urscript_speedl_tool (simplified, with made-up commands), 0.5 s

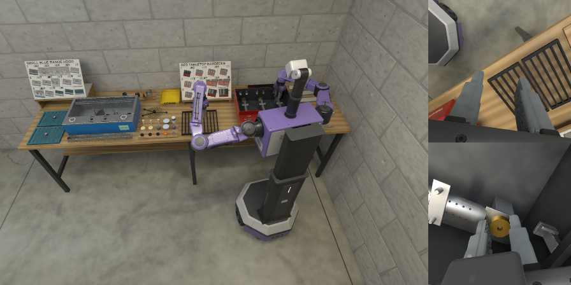R 526 1350 1685, 0 100 0, -62 0 78, 26. L -88 1130 1232, 0 100 0, -77 0 64, 40. Base. Camera 1445, 0 76 66, 100 0 0

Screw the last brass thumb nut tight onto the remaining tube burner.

right: speedl(in_tool([0.001, -0.001, -0.002, 0.01, 0.01, 1.97]), a=5)
right: rq_move(199)
left: speedl(in_tool([0.000, 0.000, 0.000, 0.00, 0.00, 0.00]), a=5)
left: rq_move(146)
set_base([0.000, 0.000, 0.000])
